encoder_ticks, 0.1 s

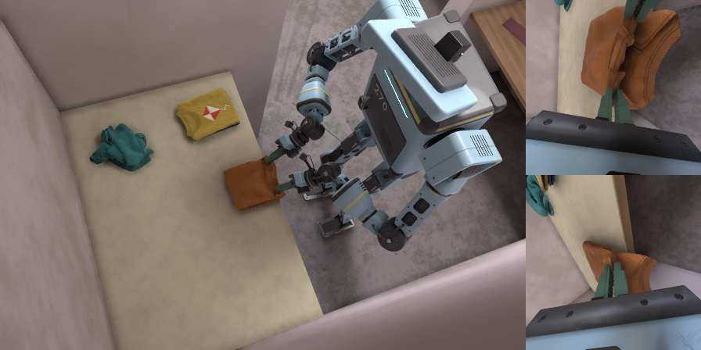R joints 30 25 -65 106 -16 -64 -18, 437 -63 44, 78 15 -61, -62 1 -79, 5. L joints 32 25 -68 106 -16 -66 -16, 438 59 44, 78 -13 -61, -62 0 -79, 7. Torso joints 511. Base. Camera 842 534 1670, -21 -31 -93, -94 31 11
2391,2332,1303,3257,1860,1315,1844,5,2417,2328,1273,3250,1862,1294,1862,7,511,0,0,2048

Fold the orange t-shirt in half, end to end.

2387,2332,1301,3257,1850,1316,1848,2,2411,2329,1271,3250,1848,1298,1869,7,511,0,0,2048
